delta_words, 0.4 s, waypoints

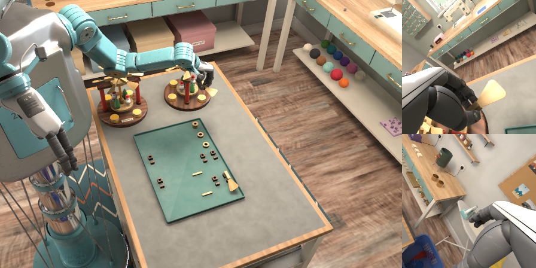R -266 593 500, 0 100 0, 71 0 -71, 96, tips 15 -12 123, 21 106 124, 4 106 125. L 55 993 1199, 0 100 -1, -67 0 -75, 8, tips 15 -36 123, 24 -59 125, 6 -59 125. Base. Camera 1208, 3 73 68, 100 -4 0

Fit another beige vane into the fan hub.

R right 0 L left 26 up 33 away 152 ccw 11 close 8t500494498i500503499m501504498 B500500500
